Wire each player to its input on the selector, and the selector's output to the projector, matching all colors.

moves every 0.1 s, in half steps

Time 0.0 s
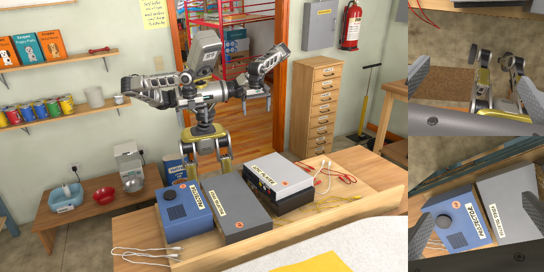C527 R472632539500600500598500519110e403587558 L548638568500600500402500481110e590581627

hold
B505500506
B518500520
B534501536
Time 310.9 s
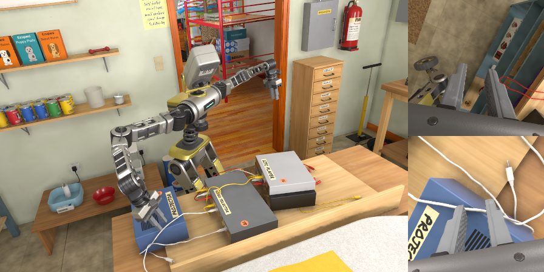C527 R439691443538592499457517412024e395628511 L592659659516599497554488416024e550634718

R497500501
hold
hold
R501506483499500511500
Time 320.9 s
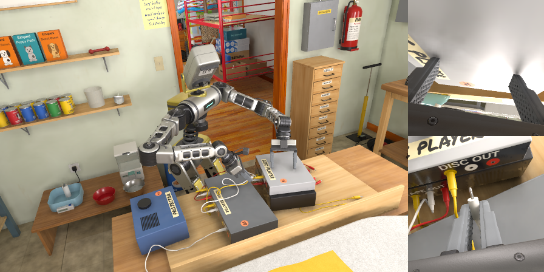C527 R533692505560580504507500400010e428639491 L570688515487575435598500480088e567657621

R533508496499498493500 L504524502
hold
hold
L504526502504500500500
hold
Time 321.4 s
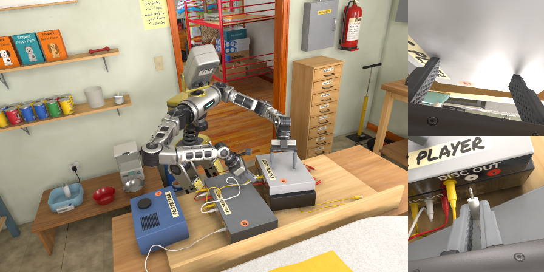C527 R535693505562579504508499400010e431640490 L571688515487574434598500480088e567658622

hold
hold
R502502496
R503502495
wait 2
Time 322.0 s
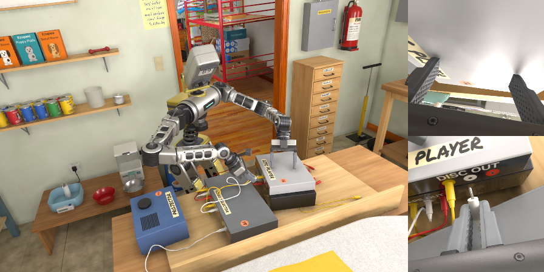C527 R535693505562579504508499400010e431640490 L571688515487574434598500480088e567658622

hold
R505504498500500515500
R507508499499500530500
R507508499497500540500
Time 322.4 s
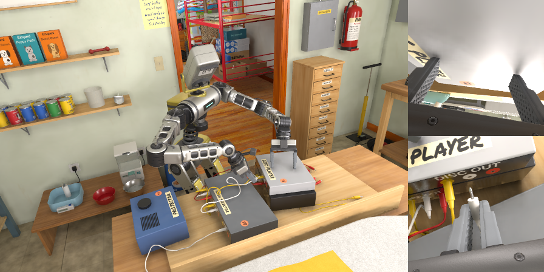C527 R536694505550587504508500400010e436640489 L571688515487574434598500480088e567658622

R507508499497500545500
R507508499498500547500
R507508499498500547500
R507512499496500542500
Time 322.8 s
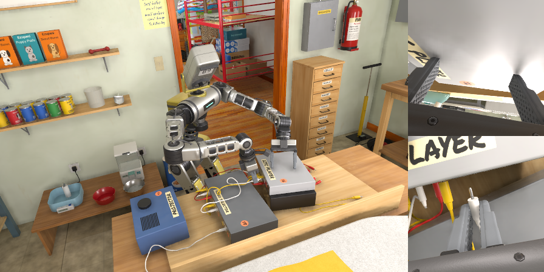C527 R537695505522598502508500400010e454638488 L571688515487574434598500480088e567658622

R509516500496500533500
R512516499498500519500
R516510499
R518506500
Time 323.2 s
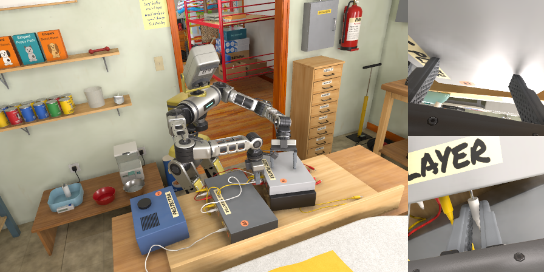C527 R539697505506600500508500400010e465638489 L570688515487574434598500480088e567658622

R518504500
R513502500
hold
hold
R514500498 L500526500
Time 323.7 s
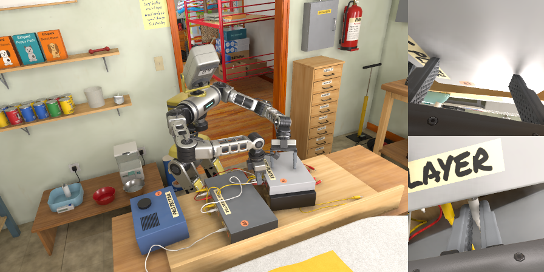C527 R540698505506600500508500400010e467639490 L571688515487574434598500480088e567658622

R522500499 L497530501
R529500500 L491534500
R531500499 L485538500
hold
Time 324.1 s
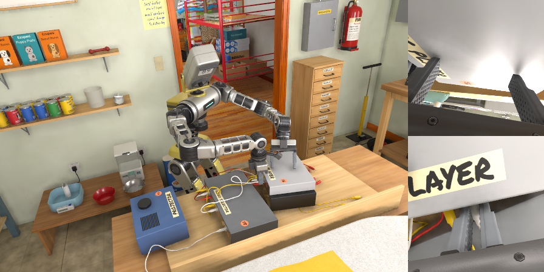C527 R543698506504600500508500400010e470639491 L570688515487574434598500481087e567658622

hold
hold
hold
R510502498 L493538501
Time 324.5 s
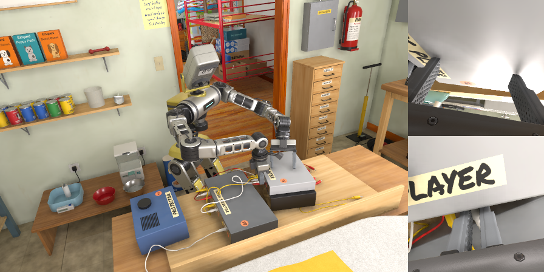C527 R543698506504600500508500400010e471639491 L570688515487574433598500481087e567658622

R501502498 L497538505
R499502497 L499538506
hold
hold
hold
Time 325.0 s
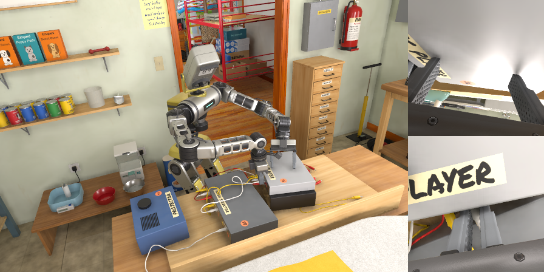C527 R543698506506600500508500400010e469639490 L570688516487573433598500481087e567658623

R510502498 L492540503
R518502500501500498500 L485542500
R521502499501500494500
R521502499501500487500 L483542499
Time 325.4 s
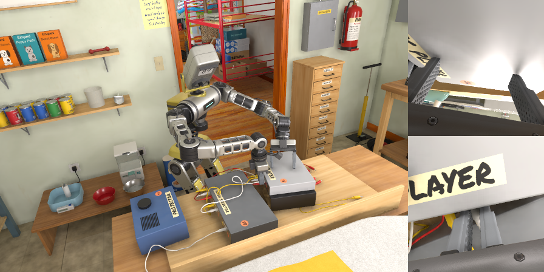C527 R543698506505600500508500400010e470639491 L570688516488573433598500482087e567658623

hold
R521502499501500487500
R521502499501500494500
R518500500500500500500
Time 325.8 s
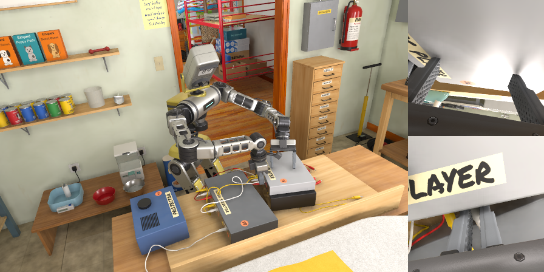C527 R543698506506600501508500400010e469639490 L570688516488573433598500482087e567658622

R518500500500500504500
R519498498499500506500e525488507
hold
R519500498500500500500
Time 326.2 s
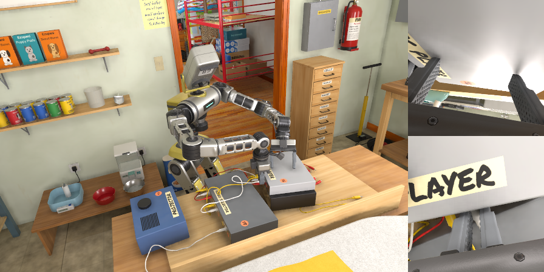C527 R543698506500600500508500400010e473638491 L570688516488573433598500482087e567658622

R519500498501500494500
R519502498501500489500
R519502498500500487500
R521502499500500487500
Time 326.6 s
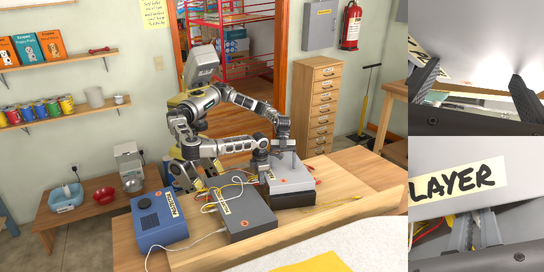C527 R543698506502600500508500400010e472638491 L570688516488573433598500482087e567658622

hold
R522500499
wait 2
R516500499 L485542500
R510502498 L488542501
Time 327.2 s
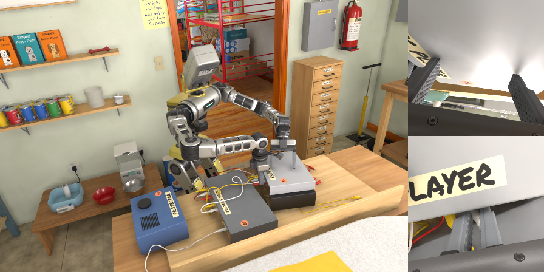C527 R543698506504600500508500400010e471638491 L570688516488573433598500482087e567658623

R505502498 L494540504
R501500498 L499538506
R499502497
hold
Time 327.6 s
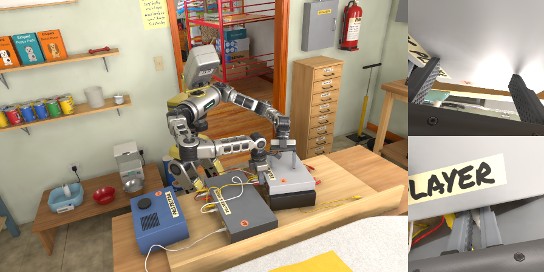C527 R543698506506600500508500400010e469638490 L570688516487573433598500481087e567658623

hold
R499500497500500500514 L500518504
R499498497 L501496503509502500460
R494486495 L501474503507502499460
R489466495 L501450512504504497460
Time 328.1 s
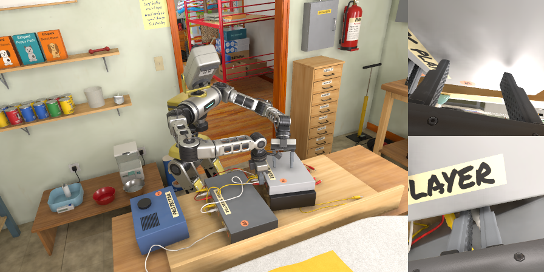C527 R543698506506600501508500400010e469638490 L570686516487575436598500481049e568656622

R488440497 L505450551509508495475
R489424499 L511464594515512496500
R493438501 L517476620519516493500
R497458501 L517482629519520491500
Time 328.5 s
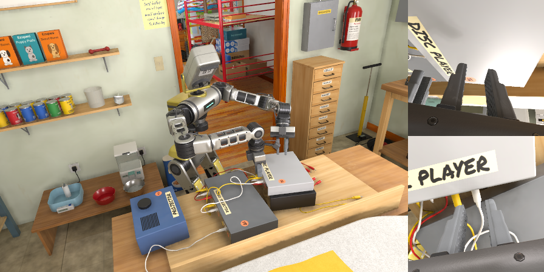C527 R540684505506600500508500400024e466633490 L572677532485581444596499473024e574651633

R500478500 L515484633522520490500
L517484634522520490500
L519482635520520490500
R500502500 L519482635518522489500
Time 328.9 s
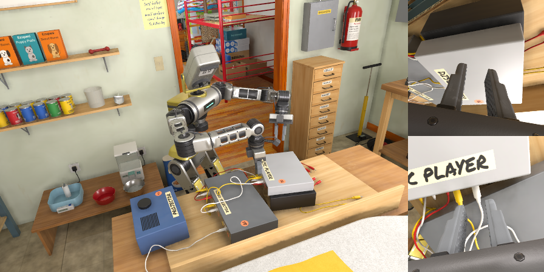C527 R540681505506600500508500400024e467632490 L576673560485589458591496459024e579648651

L519482635519522487500
L520482633519520487500
L520482633519520487500
L519482635518520486500
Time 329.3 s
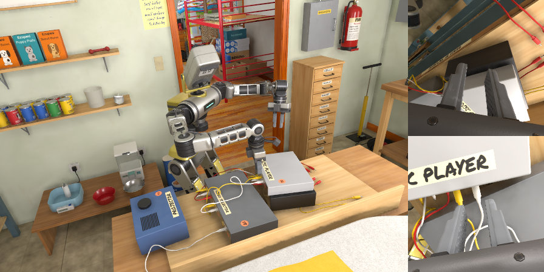C527 R540681505506600500508500400024e467632490 L579670585488595470585494447024e579643670

L519482635517522483500
L520480633517522483500
L522480634517520483500
L522480634517520483500
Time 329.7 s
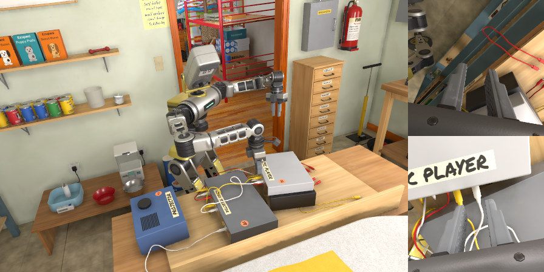C527 R540681505506600500508500400024e467632490 L583666612496598482575491434024e573640690

L522480634515522483500
L521480629513522482500
L522480627513520482500
L520480622512520484500
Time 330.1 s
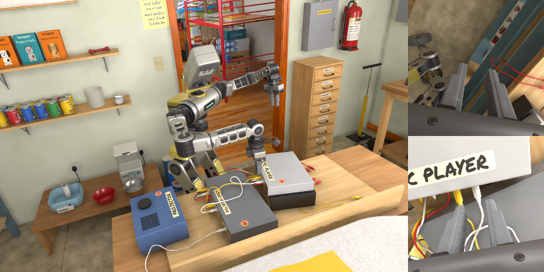C527 R540681505506600500508500400024e467632490 L588661644509599493561489422024e560636709

L515484595509516486500
L511490567507510490500
L506496534505506494500
hold
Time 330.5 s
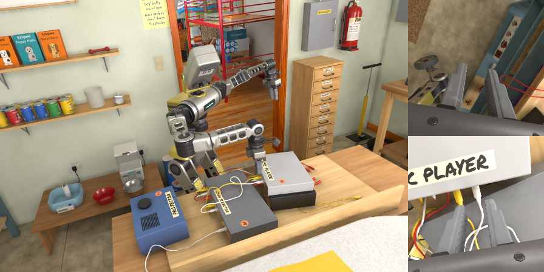C527 R540681505506600500508500400024e467632490 L591658659516599496553488416024e549634718

L500500500500500500500
hold
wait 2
R499500502
hold
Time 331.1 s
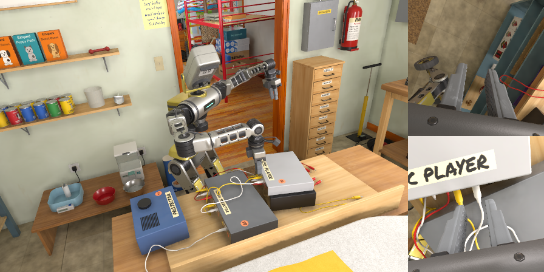C527 R540681505506600500508500400024e467632490 L591658659516599496553488416024e549634718

hold
hold
B500500504
B500500515
B500500531
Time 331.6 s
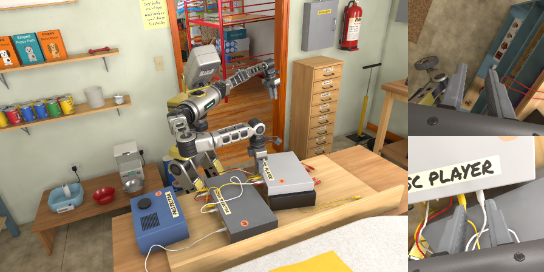C527 R542681506506600500510500400024e469632490 L590658661517599497554488417024e548634719

R501498503 L501500503 B500500547
R503498504500498500500 B500500559
L499500502 B500500567
L499500502 B500500570
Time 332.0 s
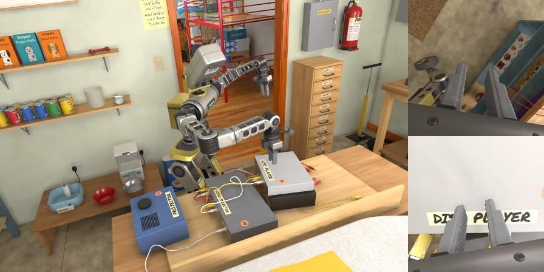C527 R559681521506600502526500404024e490632492 L581658681517599499567488427024e530634731

B500500570
B500500564
B500500555
B500500542
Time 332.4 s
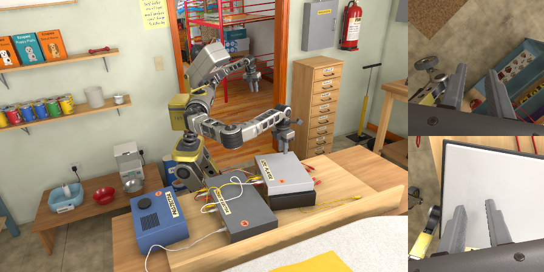C527 R577681542506600503546500411024e513632499 L565658703517599503581488442024e506634741

B500500527
R499500499 L500500497
R497502497 L502500496
hold
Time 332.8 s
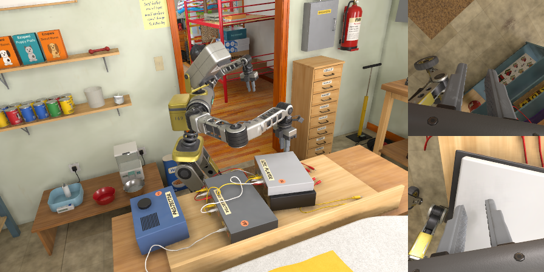C527 R579681545506600503548500413024e518632501 L563658706517599503583488445024e501634743

hold
hold
R511502506502514499500
R525506510502530496500
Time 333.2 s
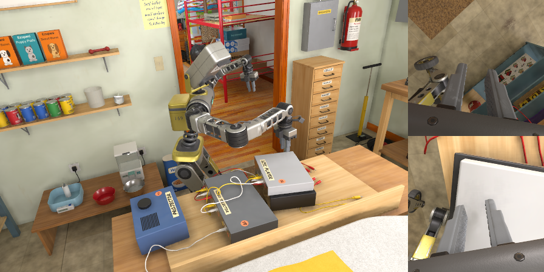C527 R580682546507600503542500409024e518632501 L563658706517599503583488445024e501634743

R541508520502548490500
R555508527502564487500
R563506530502574487500
R565504529501576486500
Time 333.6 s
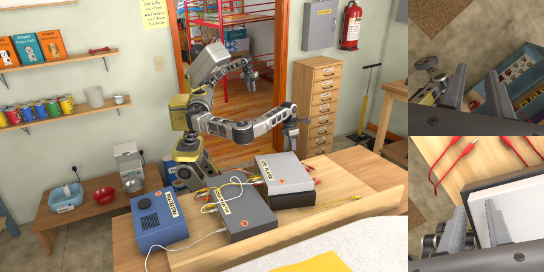C527 R592683551516599499496500400024e525633507 L563658706517599503583488445024e501634743

R565500529497578484500
R563502527495578485500
R563516527495578485500
R561540524494576487500
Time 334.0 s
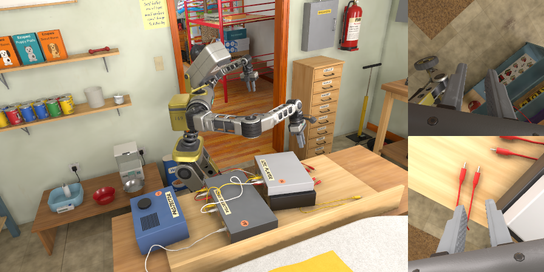C527 R606686557521596485443500418024e535633519 L563658706517599503583488445024e501634743

R552568521491568489500
R543586519492558491500
R530578513493542492500
R519556507496526495500
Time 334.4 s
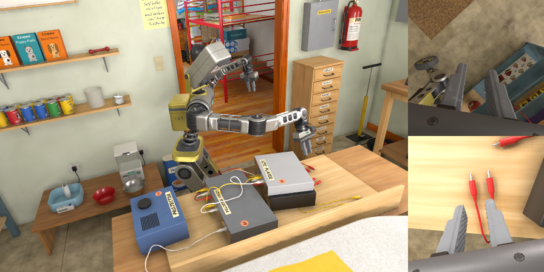C527 R614701561518594472416500445024e543640536 L563658706517599503583488445024e501634743

R510528502499512498500
hold
R500500500
R500500500500500500500
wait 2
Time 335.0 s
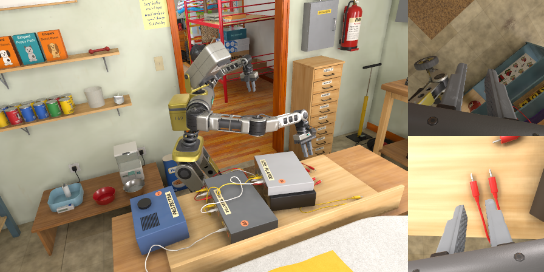C527 R615703561518594471415500448024e544642539 L563658706516599503583488445024e501634743

R505526493
R511552488
R514570483
R514566480
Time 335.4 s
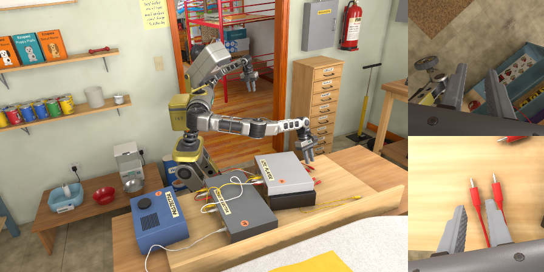C527 R617714558517594471415500448024e544647542 L563658706516599503583488445024e501634743

R510552484499500498500
R506534492
R503516497
hold
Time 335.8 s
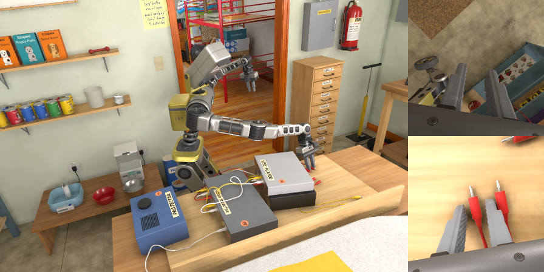C527 R618720556518594471415500448024e544651545 L563658706517599503583488445024e501634743

R500502500
R500502500500500500475
hold
hold
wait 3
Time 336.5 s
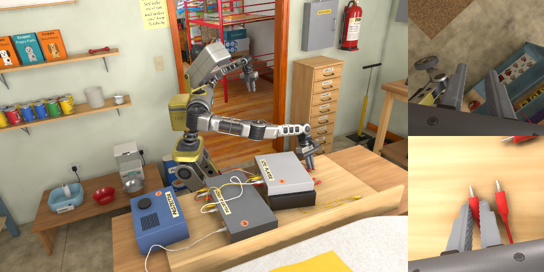C527 R618720556518594471415500448010e544651545 L563658706517599503583488445024e501634743

R500478503
R500452503
R500426503
R496414501500498500500
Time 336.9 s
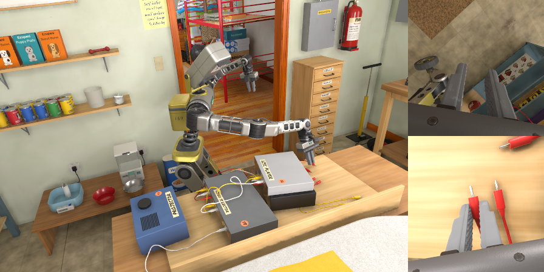C527 R618712557518594471415500448010e544647542 L563658706516599503583488445024e501634743

R487400498500494500500
R478392493501492502500
R470384489501488502500e481432448
R464382483498484501500e474434446
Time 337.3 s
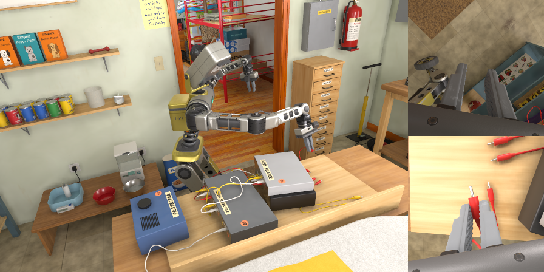C527 R614689556520594472418501443010e542634532 L563658706516599503583488445024e501634743

R455386473498482501500e465442438
R447392464501480502500
R438402450501476502500
R432412440498474501500
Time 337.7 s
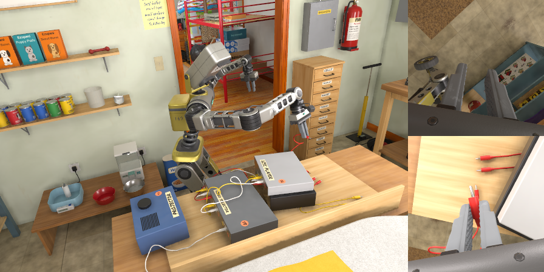C527 R603666548524594475428501431010e533623518 L563658706517599503583488445024e501635743

R429420434498472501500
R432428437501472502500
R445446449501478502500
R463464463498486501500
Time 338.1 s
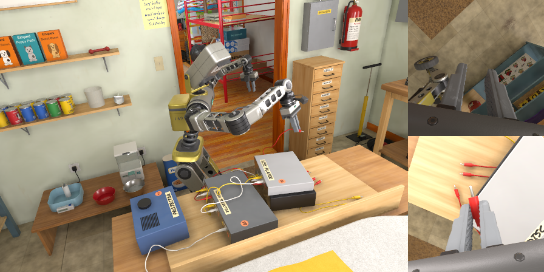C527 R589651535528594480442501419010e519619504 L563658706517599503583488445024e501635743

R481480482498492501500
hold
hold
hold
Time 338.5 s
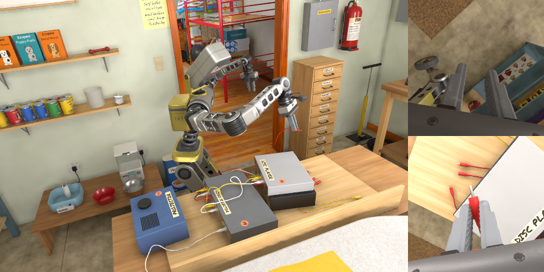C527 R587648533529594481445500417010e516619502 L563658706516599503583488445024e501635743

hold
hold
hold
hold
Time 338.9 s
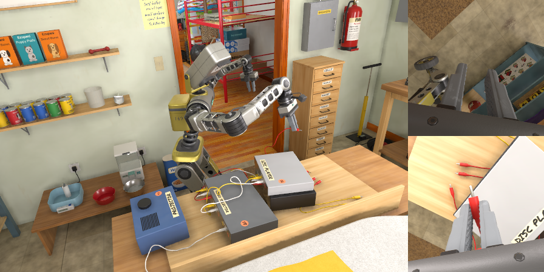C527 R587648533529594481445500417010e516619502 L563658706517599503583488445024e501635743

B500500498
B500500490
B500500477
R499500499 L500500497 B500500463
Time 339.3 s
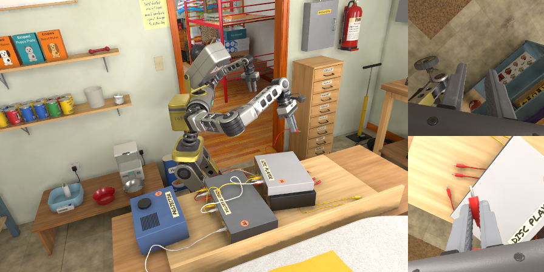C527 R584648530528594480442500418010e513619501 L565658703517599503581488442024e505635742

R497500497 B500500451
L501500499 B500500441
R500500497 L501500499 B500500432
B500500427
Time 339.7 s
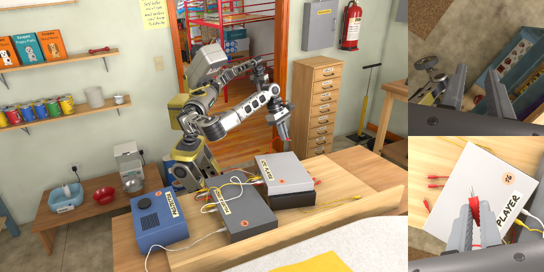C527 R568648511524594476429500429010e492619494 L579658685517599500570488430024e526635733

R498500499 B500500424
B500500423
B500500425
R500500500 B500500431
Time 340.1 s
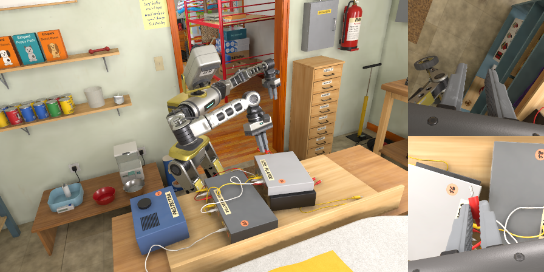C527 R541648490518594471415500447010e464619491 L591658657516599496552488416024e551635717

B500500438
B500500448
R502500501 B500500459
B500500472
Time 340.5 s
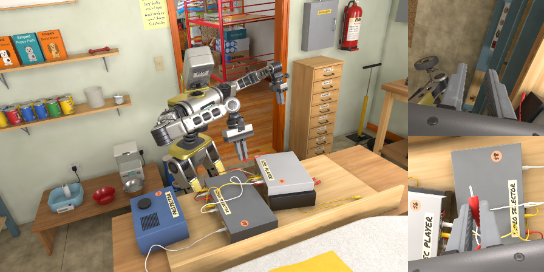C527 R520648480513594468408500461010e444619493 L596658637516599494538488408024e566635702

L499500502 B500500485
R503500503 L501500504
hold
hold
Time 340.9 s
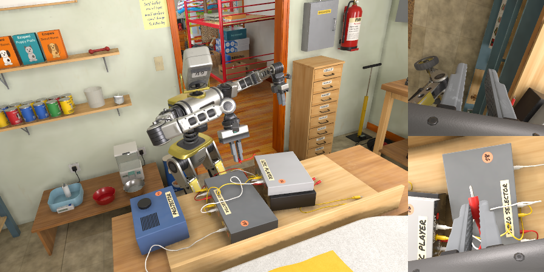C527 R517648479512594468407500464010e442619494 L597658634515599493536488407024e568635700

hold
hold
hold
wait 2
R502512499498486500500 L495504478499496504500
